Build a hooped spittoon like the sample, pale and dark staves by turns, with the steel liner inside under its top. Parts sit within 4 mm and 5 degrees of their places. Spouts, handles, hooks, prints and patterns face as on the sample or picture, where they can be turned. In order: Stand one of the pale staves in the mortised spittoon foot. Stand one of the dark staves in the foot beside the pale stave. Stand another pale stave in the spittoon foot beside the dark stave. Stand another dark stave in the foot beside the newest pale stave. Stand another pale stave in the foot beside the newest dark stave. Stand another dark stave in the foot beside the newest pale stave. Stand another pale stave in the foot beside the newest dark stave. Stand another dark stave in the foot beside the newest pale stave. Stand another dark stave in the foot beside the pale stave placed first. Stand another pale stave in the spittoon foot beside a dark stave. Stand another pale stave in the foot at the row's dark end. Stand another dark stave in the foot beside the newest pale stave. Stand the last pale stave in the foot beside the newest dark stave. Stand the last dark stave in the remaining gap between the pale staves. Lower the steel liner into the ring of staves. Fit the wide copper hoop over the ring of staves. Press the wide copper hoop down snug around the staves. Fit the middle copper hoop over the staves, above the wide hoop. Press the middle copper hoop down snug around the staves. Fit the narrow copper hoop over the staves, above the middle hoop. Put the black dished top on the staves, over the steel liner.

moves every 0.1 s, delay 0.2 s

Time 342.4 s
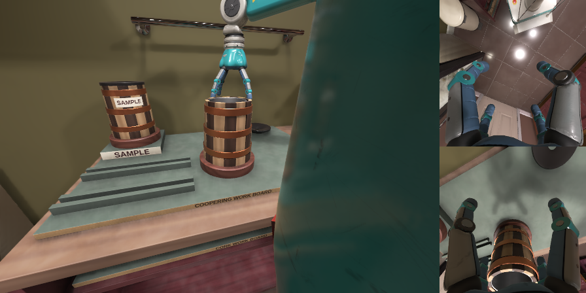C525 R517517383500600500547500412126t500424621i576500621m500576621r424500621e578449349 L404492178500600500600500495102t500558623i557500623m500443624r442500623e422445109 E440526

R536535541501536499500
R537532544501534499500
R536529543501532500500
R531524538500528500500e485514510
R527519533500523500500e483514510
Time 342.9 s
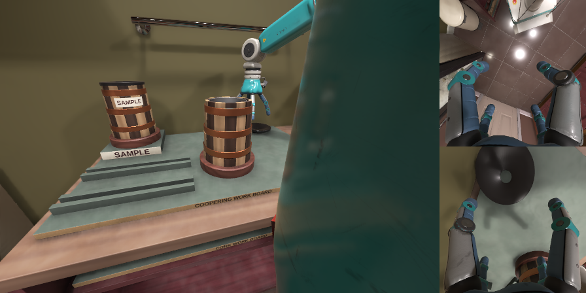C525 R536536406500600500483500401126t500424621i576500621m500576621r424500621e575454352 L404492178500600500600500495102t500558623i557500623m500443624r442500623e422445108 E440526

R519513526501517500500
R515510518501513499500
R511506512501509499500
R508504508500505500500
R504501504500503500500
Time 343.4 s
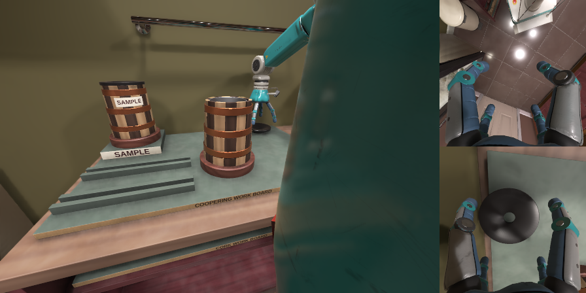C525 R547543418500600500453500412126t500424621i576500621m500576621r424500621e568461356 L404491178500600500600500495102t500558623i557500623m500443624r442500623e422445109 E440526

hold
hold
R500499499
hold
hold
